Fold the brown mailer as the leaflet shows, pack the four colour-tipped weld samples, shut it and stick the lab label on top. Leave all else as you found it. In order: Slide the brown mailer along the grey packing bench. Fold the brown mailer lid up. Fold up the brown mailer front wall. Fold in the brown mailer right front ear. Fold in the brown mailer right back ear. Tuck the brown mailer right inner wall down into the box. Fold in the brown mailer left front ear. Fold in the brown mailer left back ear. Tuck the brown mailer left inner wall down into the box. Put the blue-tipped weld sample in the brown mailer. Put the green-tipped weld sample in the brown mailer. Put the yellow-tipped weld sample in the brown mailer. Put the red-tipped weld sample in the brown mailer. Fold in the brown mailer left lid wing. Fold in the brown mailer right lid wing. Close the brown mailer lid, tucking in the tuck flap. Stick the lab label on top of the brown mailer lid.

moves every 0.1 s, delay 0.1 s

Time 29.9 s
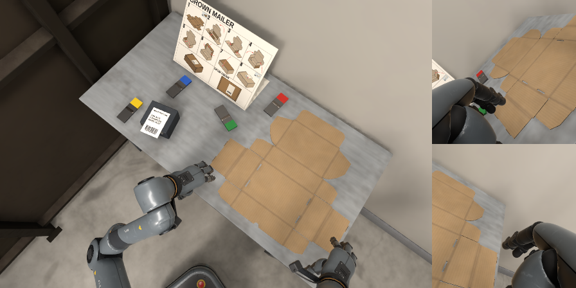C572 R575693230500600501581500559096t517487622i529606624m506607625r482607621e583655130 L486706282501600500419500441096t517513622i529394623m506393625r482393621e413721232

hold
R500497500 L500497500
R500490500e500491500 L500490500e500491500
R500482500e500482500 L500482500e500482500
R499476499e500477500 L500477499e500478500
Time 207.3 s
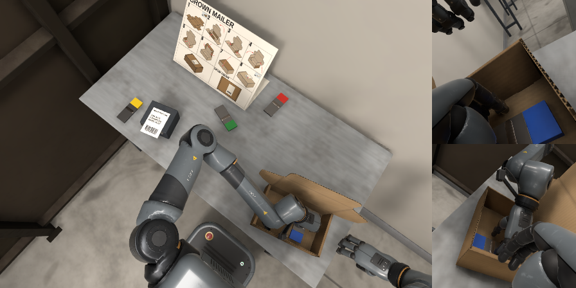C572 R609721225500600500429500571052t517513623i527580624m506581625r484581621e596706136 L581753251499600500405499530054t517500624i528404626m506456575r487460567e489680309

L500498500502499505500t500495500i501494498
R501500501 L500484500t501484501i499515503m500500497r500500497
L500468500t501474500i498528504
L499457500t501477499i498525501m500500497r500500497
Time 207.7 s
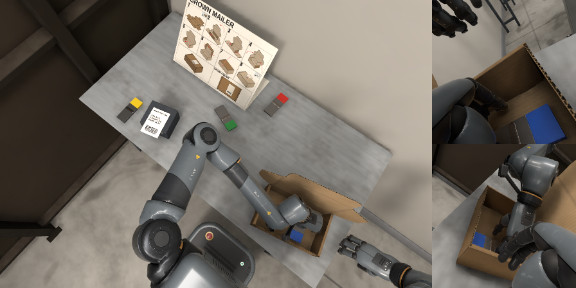C572 R610721225500600500430500571052t517513623i527580624m506581625r484581621e596706136 L582747251495600501405495529033t517486625i527417628m506456572r487460564e490674310

L499454500t500514499i502483497m500500503r500500502e500466505
L499454500t499523499i502476496m500500503r500500503
L496452498500498501500
L491449496500495501500i501495498
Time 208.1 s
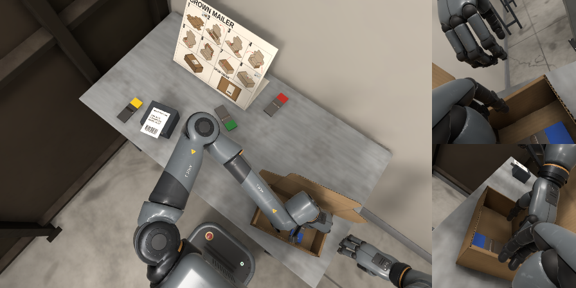C572 R610721225500600500429500571052t517513623i527580624m506581625r484581621e596706136 L581726251494600502404494528051t517498624i528405626m506456575r487460566e489661312

L488448496500494500500i500502499
L487448498500494500500t500493501i499506501e490468500
L487448502500494501500t501482501i499516502m500500497r500500497
L487449507500493501500t500499500i500501500m500500501r500500501
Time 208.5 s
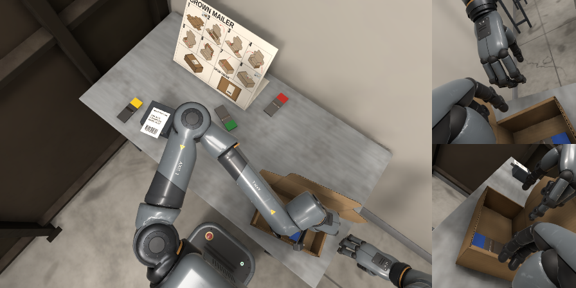C572 R610721226500600500429500571052t517513623i527580624m506581625r484581621e596706136 L575704251494600501402494519042t517493624i527411626m506456574r487460566e484648313

L486451513500492500500t500507499m500500501r500500501
R500500500 L485452518500492500500
L483455525500492501500
L483459531500492501500t500502500e469480496
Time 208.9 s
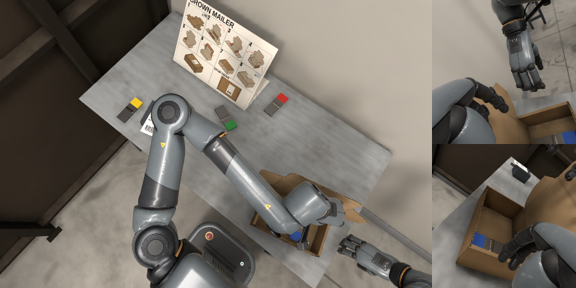C572 R610721225500600500429500571052t517513623i527580624m506581625r484581621e596706136 L569683258494600501400494508050t517499624i528408625m506456575r487460567e473638313

L483465537500492500500
L483471542500491500500
L483479546500491501500
L483485549500491501500
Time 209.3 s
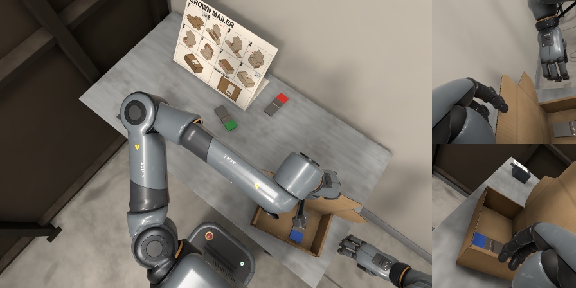C572 R610721225500600500429500571052t517513623i527580624m506581625r484581621e596706136 L562670275494600500400494495051t517500624i528408625m506456575r487460567e458634312

L483492551500492501500
L483498551500492500500e472502494
L483503550500492500500
L482507550501492500500
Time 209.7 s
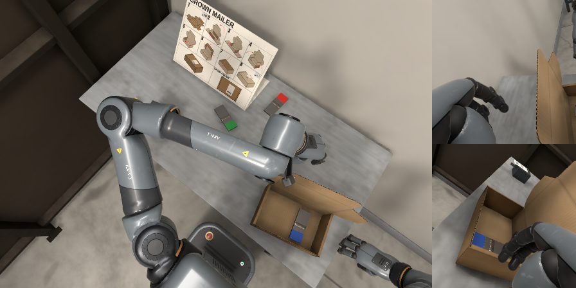C572 R610721225500600500429500571052t517513623i527580624m506581625r484581621e596706136 L555669297494600498402494483051t517500624i528408625m506456575r487460567e445635310

L482512549501492501500
L483516548500493501500
L483521546500493500500
L482524545501493500500
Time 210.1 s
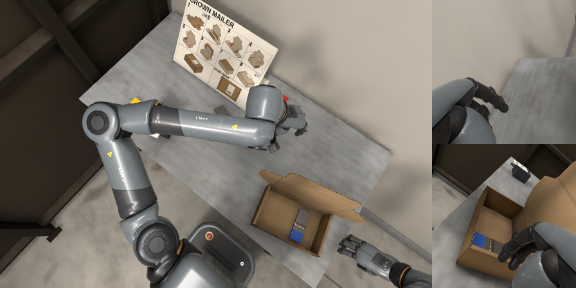C572 R610721225500600500429500571052t517513623i527580624m506581625r484581621e596706136 L548676318494600498404494472051t517500624i528408625m506456575r487460567e437639308

L482526544501493500500
L482529541500493500500
L481532539500492500500e490505496
L481534537501492500500e492505497
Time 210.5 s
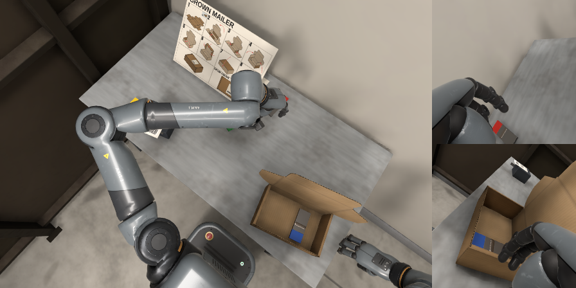C572 R610721225500600500429500571052t517513623i527580624m506581625r484581621e596706136 L540688337494600497408494462051t517500624i528408625m506456575r487460567e433642306

L480536534501493500500e493507498
L479539531500493500500
L479540528500493500500
L479542526501493500500
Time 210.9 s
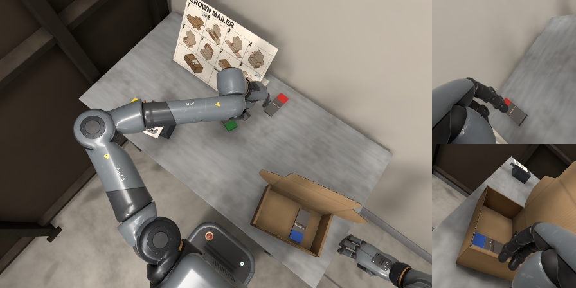C572 R610721225500600500429500571052t517513623i527580624m506581625r484581621e596706136 L531705351494600496413493452051t517500624i528408625m506456575r487460567e430646306

L479543523501493500500
L478545519500492500500
L478546515500492500500
L478547513501493500500
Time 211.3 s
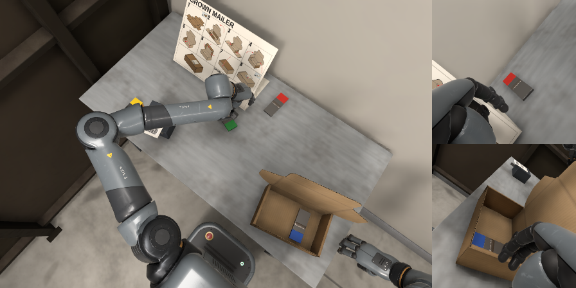C572 R610721225500600500429500571052t517513623i527580624m506581625r484581621e596706136 L522724359494600496419493442051t517500624i528408625m506456575r487460567e428651306

L477547510501493500500
L478545507500493500500
L486530503
L495511501
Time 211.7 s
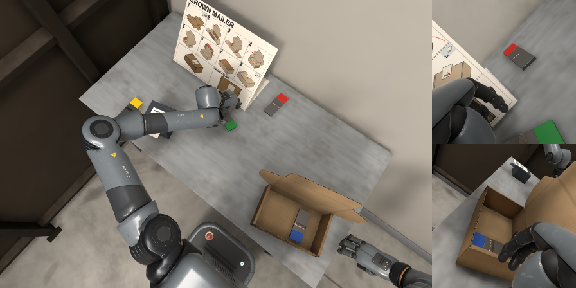C572 R610721226500600500429500571052t517513623i527580624m506581625r484581621e596706136 L514742363495600495424493436051t517500624i528408625m506456575r487460567e427656306

L500500500501499500500e500498500
Le501495500
hold
hold
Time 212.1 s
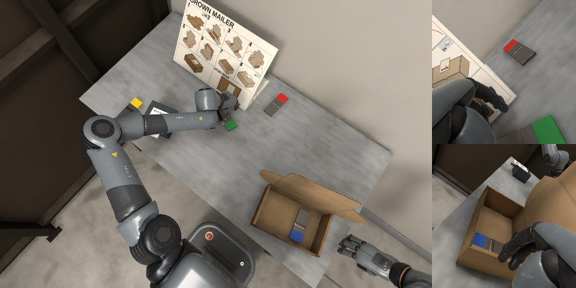C572 R610721225500600500429500571052t517513623i527580624m506581625r484581621e596706136 L514742363495600496424494435051t517500624i528408625m506456575r487460567e427655306

L499508501t500498500i500501500
L498516501500499500500t500495496i499506494
L498520501t500490490i499511488
L498519501t500490494i499506498
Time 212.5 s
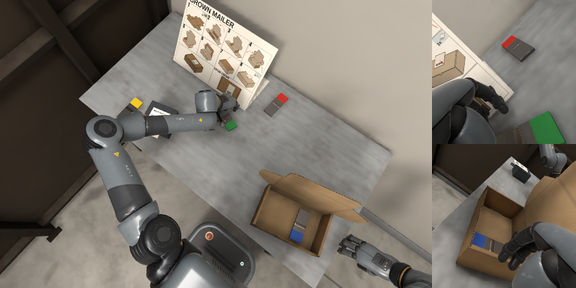C572 R610721225500600500429500571052t517513623i527580624m506581625r484581621e596706136 L513747363495600496425493434040t517493620i527416619m506456575r487460567e428658307

L499516500500499499500t500490498i499507501m500500498r500500498
L499512500t500499495i500501495m500499500r500500499
L500510500t501497499i500504497m500500499
L500509500t501491499i500509497m500500497r500500498
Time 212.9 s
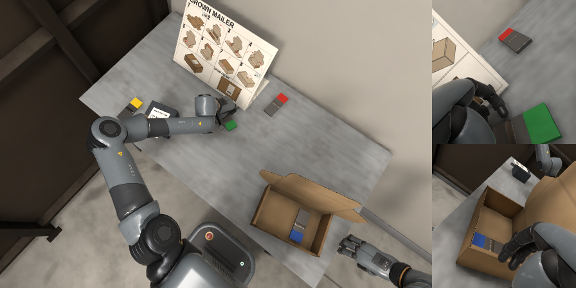C572 R610721225500600500429500571052t517513623i527580624m506581625r484581621e596706136 L513753363496600496425494434032t517486614i527421616m506456574r487460566e429661307

L500508500t500502499i500498500m500500501r500500501
L500506500t500499498i500502498m500501500r500500499
L499507500t499503499i500498499m500500499
L500505500i500501499r500500498
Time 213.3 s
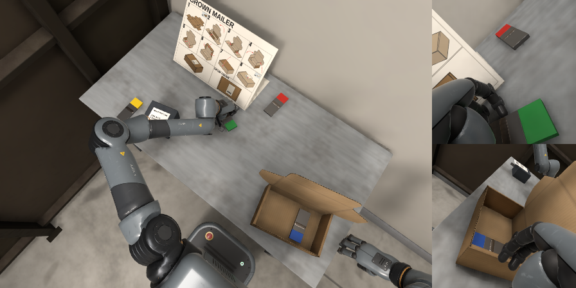C572 R610721225500600500429500571052t517513623i527580624m506581625r484581621e596706136 L513756363496600496425494434027t517484613i527424615m506456573r487460565e430663308

L499505500500500501500t500499500i500501500m500500497r500499498
Lt500497499i500502499m500500497r500500498
Lt501496498i500502499m500500497r500500497
Lt500505498i500494499m500500505r500501504
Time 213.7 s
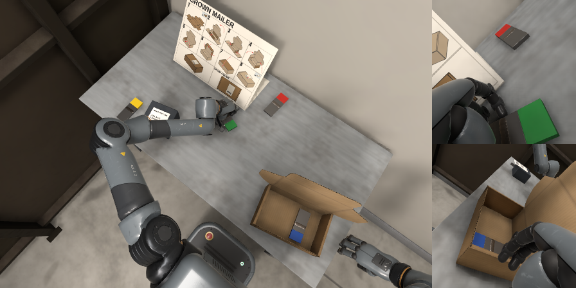C572 R610721225500600500429500571052t517513623i527580624m506581625r484581621e596706136 L513756363496600496425494434027t517483613i526425613m506456569r487459562e430663308

Lt500505499i501494500
Lt500498500i500502500m500500503r500500503
Lt501487498i499510497m500500497r500499498
Lt501482496i499515495r500500497
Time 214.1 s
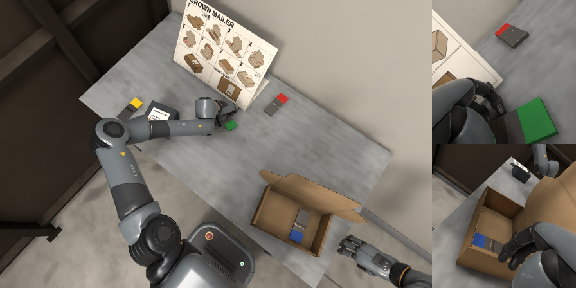C572 R610721225500600500429500571052t517513623i527580624m506581625r484581621e596706136 L513757363496600496425494434025t517482612i526425612m506456573r487460565e430664308

Lm500500497r500500497
Lt502485492i499514492m500500497r500500497
L499501499m500500497r500500497
L500501500i499514493m500500497r500500497
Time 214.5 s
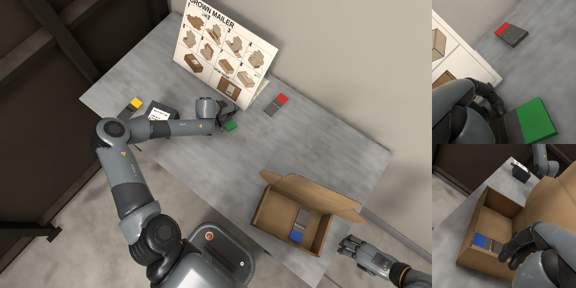C572 R610721225500600500429500571052t517513623i527580624m506581625r484581621e596706136 L513758363495600496426494433023t517481608i526426609m506456569r487460561e430664308

L500501500t502487496m500500497r500500497
L500501500
L500502500i499514495m500500497r500499498
hold
L500503499
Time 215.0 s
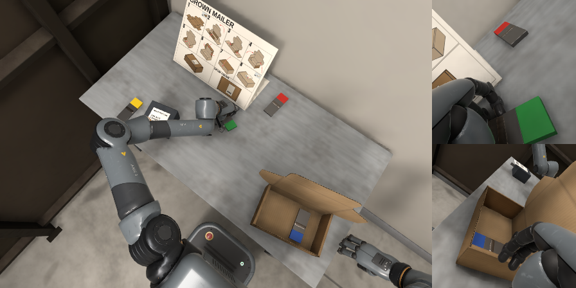C572 R610721225500600500429500571052t517513623i527580624m506581625r484581621e596706136 L513758363496600496426494434024t517481608i526426608m506456565r487459558e430664308

Lm500499499r500499499
hold
hold
L499502499
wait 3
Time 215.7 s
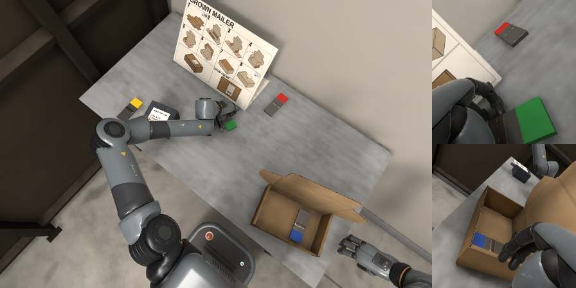C572 R610721225500600500429500571052t517513623i527580624m506581625r484581621e596706136 L513758363496600496426495433024t516481608i526426608m506455563r487458557e430664308

L500497500
L500494499
L500488500
L501482500
L501475499
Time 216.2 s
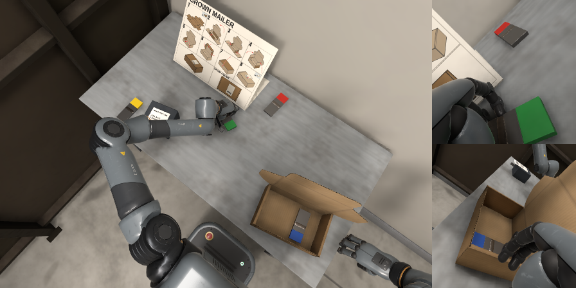C572 R610721226500600500429500571052t517513623i527580624m506581625r484581621e596706136 L513755363495600496426494433024t516481608i526426609m506455563r487458557e429662307

L501469498
L505459491500502500500
L510452483500504500500
L512450478500505500500
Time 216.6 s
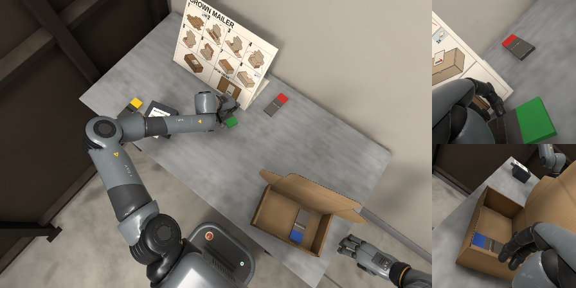C572 R610721226500600500429500571052t517513623i527580624m506581625r484581621e596706136 L514741361495600496424494435024t516481608i526426609m506455563r487458557e425654305

L513452475500505500500
L514453474499505500500
L515454474499505500500
L516455473500505500500
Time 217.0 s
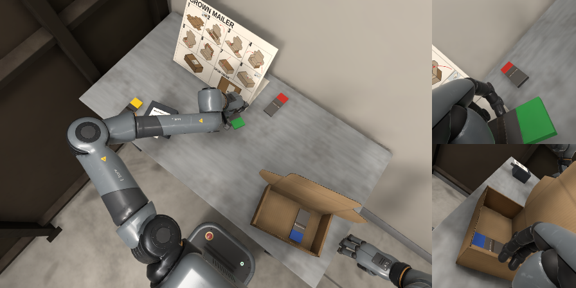C572 R610721226500600500429500571052t517513623i527580624m506581625r484581621e596706136 L519721350495600497420494441024t516481608i526426609m506455563r487458557e422647301

L516456470500506500500
L517456469500506500500t504486497i499514494r500499500
L517458468499506500500
L518459468499506500500
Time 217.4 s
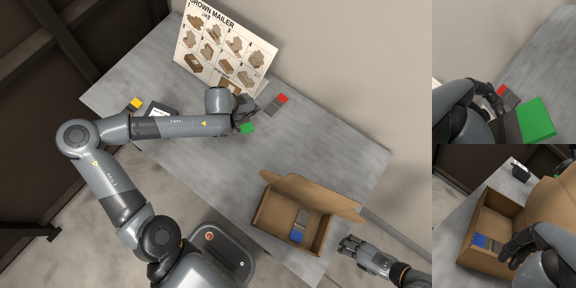C572 R610721226500600500429500571052t517513623i527580624m506581625r484581621e596706136 L526703338495600498415495448024t517481608i526426609m506455563r486457557e422643299

L519460467500506500500e507490502
L519462466500506501500
L519463464500506500500
L520465463499507500500
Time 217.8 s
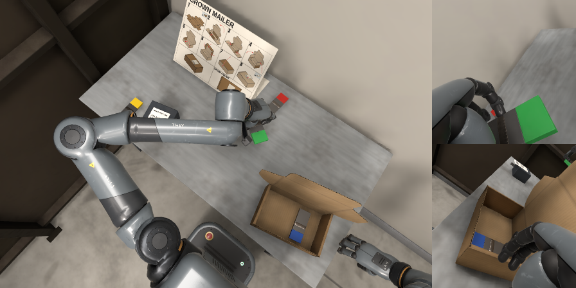C572 R610721226500600500429500571052t517513623i527580624m506581625r484581621e596706136 L534686323494600498411494456024t518481608i526426609m506455563r486457557e425639301

L520466463499507500500
L521467462499507500500
L522469460500507500500
L522471459500508500500e526490510
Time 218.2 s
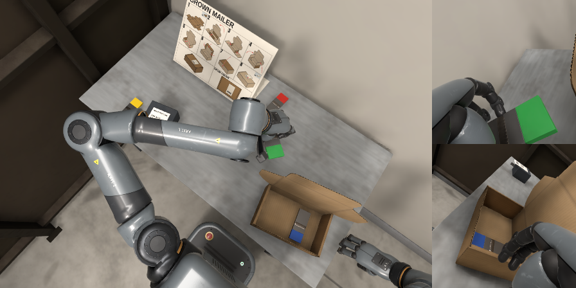C572 R610721226500600500429500571052t517513623i527580624m506581625r484581621e596706136 L542672307494600498406494465024t518481608i526426609m506455563r486457557e434637305

L522473458500508500500e528487508
L523476457499508500500
L523479456499509500500
L524483456500509499500
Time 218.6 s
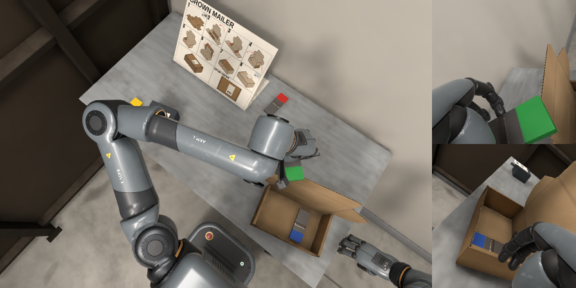C572 R610721225500600500429500571052t517513623i527580624m506581625r484581621e596706136 L552662288494600499403493477024t518481608i526426609m506455563r486457557e448632309

L524487455500510499500
L524494454499510500500
L523502453499511500500e538493500
L522513456500512499500e534496499
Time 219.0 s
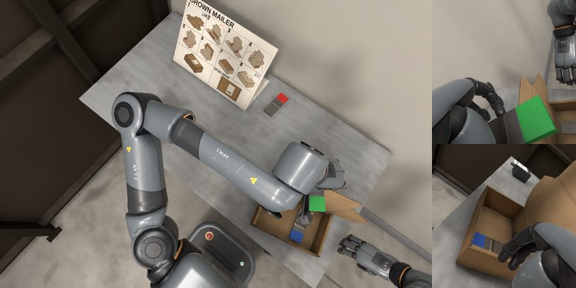C572 R610721226500600500429500571052t517513623i527580624m506581625r484581621e596706136 L562658268493600500401493492024t518481608i526426609m506455563r486457557e465628310

L519523461500512499500
L514535469500512499500
L509543479499511499500
L504549488499509500500
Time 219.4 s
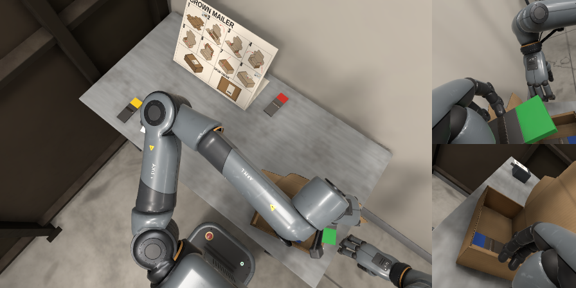C572 R610721225500600500429500571052t517513623i527580624m506581625r484581621e596706136 L570670253494600501401494510024t518481608i526426609m506455563r486457557e476632310

L500552495500507500500
L497553501500506499500e498525508
L495552505499506499500e493526508
L493551509500505499500t501486497e491527507
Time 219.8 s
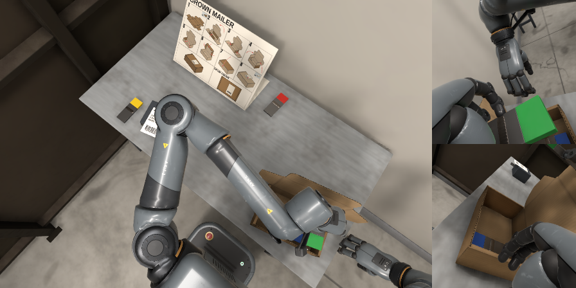C572 R610721225500600500429500571052t517513623i527580624m506581625r484581621e596706136 L570693251494600502402494520024t518481608i526426609m506455563r486457557e477643314

L491551511500504500500e490528506
L490550513500504500500e486528506
L490549514500504500500e485528505
L489549515500503500500e485528503
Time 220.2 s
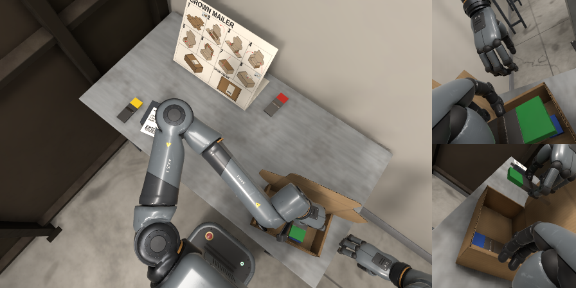C572 R610721226500600500429500571052t517513623i527580624m506581625r484581621e596706136 L566715256494600502404494527024t517481608i526426609m506455563r486457557e472656316

L490545515500503500500e487524502
L493528510e490513500
Le496504500
hold
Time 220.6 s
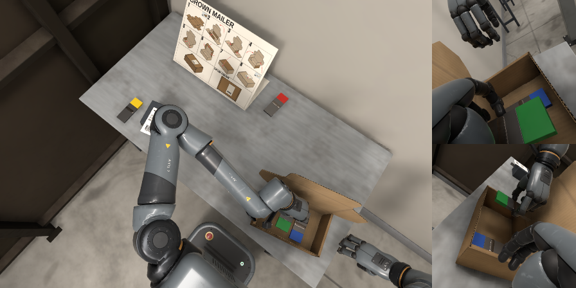C572 R610721226500600500429500571052t517513623i527580624m506581625r484581621e596706136 L563731261494600502405494530024t517481608i526426609m506455563r486457557e468662316

hold
hold
hold
L500513500
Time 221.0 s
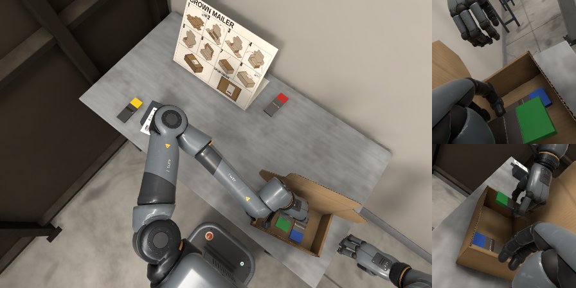C572 R610721226500600500429500571052t517513623i527580624m506581625r484581621e596706136 L563731261494600502405494530024t517481608i526426609m506455563r486457557e468663316

L500528500
L500535499
L500534499
L500532500e502520497
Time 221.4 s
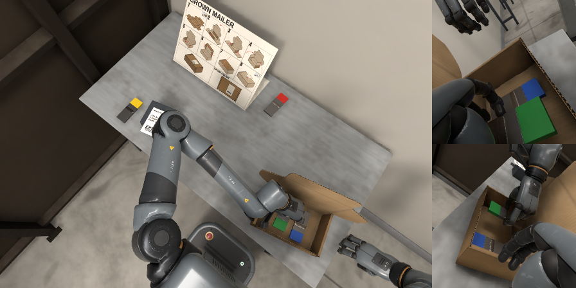C572 R610721226500600500429500571052t517513623i527580624m506581625r484581621e596706136 L563745261494600502405494530024t517481608i526426609m506455563r486457557e470672315

L500529500e501518497
L500521499e501514497
L499514499e500509498
L500510500e500508498
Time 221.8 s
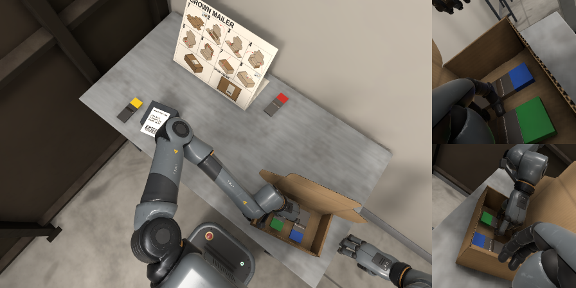C572 R610721226500600500429500571052t517513623i527580624m506581625r484581621e596706136 L563755261494600502405494530024t517481608i526426609m506455563r486457557e470678314

L500509499e500508498
L500504500e500503499
hold
hold
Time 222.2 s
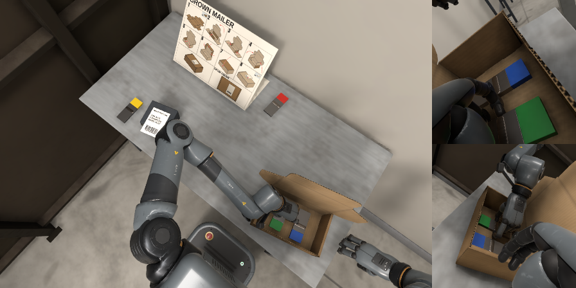C572 R610721225500600500429500571052t517513623i527580624m506581625r484581621e596706136 L563757261495600502405495530024t517482608i526427608m506455563r486457557e470680314

L500499500500500500500
hold
hold
hold
L500499500500500500500
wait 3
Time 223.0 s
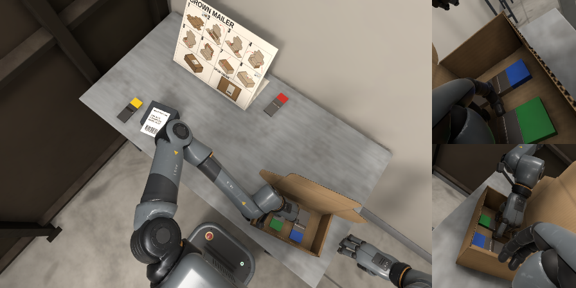C572 R610721225500600500429500571052t517513623i527580624m506581625r484581621e596706136 L563757261495600502405495530025t517483609i526427609m506455563r486457557e470680314

Lt503486497
L500500500t502493499i500507498
Lt499500500i500500501
Lt500501500i500499500
Lt500501500i500498500
Lt500502500i500498500
Lt500503501i500497501
Lt500510508i501490509m500501505r500502504
Lt500512513i501481517m500502507r500503506
Lt500514512m500501507r500502507
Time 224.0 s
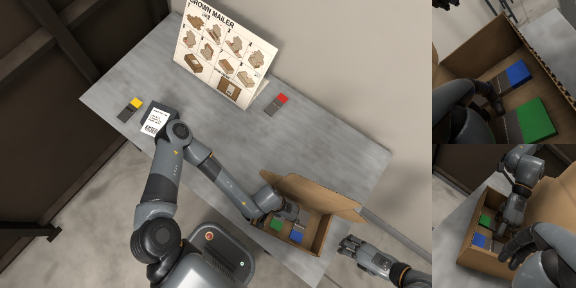C572 R610721225500600500429500571052t517513623i527580624m506581625r484581621e596706136 L564756261496600501405496530033t516489614i527424613m506456566r487458559e470679314

Lt501510507i501483510m500500506r500501506
Lt501503502i502478503m500499504
Li502475500m500499503r500500502
Lt500499500i503471499
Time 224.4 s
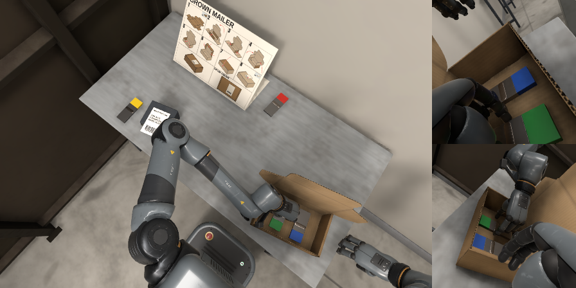C572 R609721225500600500429500571052t517513623i527580624m506581625r484581621e596706136 L564752261499600500405499530042t517500624i526427626m506456574r487460566e468679314

Li503467498
Li504464496
L501518500i504462493
L501516500i504464491
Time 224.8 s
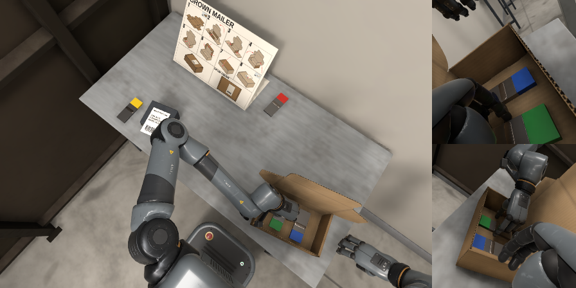C572 R609721225500600500429500571052t517513623i527580624m506581625r484581621e596706136 L563752261499600500405499531047t517500624i527418627m506456575r487460566e468679314

R504502500 L501512500i503472491
L500500501502499505500t500496500i500497499
R500500501 L498486502t501483501i498524506m500500498r500500498
L498470501t501475500i497538506m500500497r500500497
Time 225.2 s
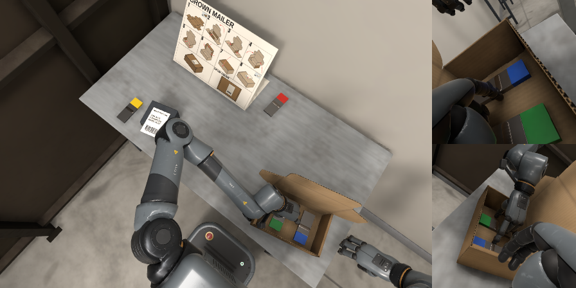C572 R610721225500600500430500571052t517513623i527580624m506581625r484581621e596706136 L564753261494600501405494530059t517498624i529391621m506456574r487460566e470677315

R498499501 L498459500t501476499i497535502m500500497r500500497
R500500500500499500500 L500455500t499513499i500496499m500500502r500500502
L501456500e499467503
R500500500500500500500 L506456495500498500500
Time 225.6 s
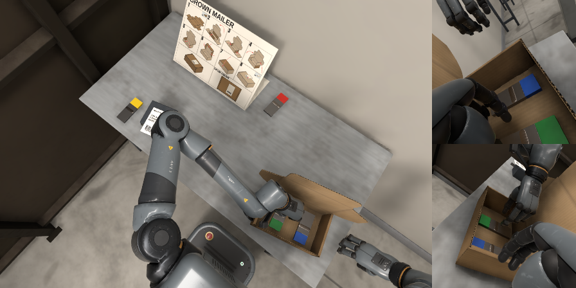C572 R610721226500600500429500570052t517513623i527580624m506581625r484581621e596706137 L563735261495600502405495530034t517487624i527417626m506456573r487460565e468665316

L514455488500494500500
R500500499 L519454485500491501500
L520453485500490500500
L517451488500489500500e522472494
